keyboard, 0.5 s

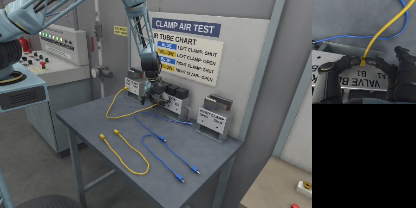R 38 503 1062, 19 94 30, -84 0 55, 10, tips 0 -19 158, 30 94 177, 0 14 160, -30 94 176. Camera 577, 2 43 90, 100 -5 0

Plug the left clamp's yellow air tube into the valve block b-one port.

> d1 f1 w1 z5 thumb 0 -13 4 middle 0 17 8
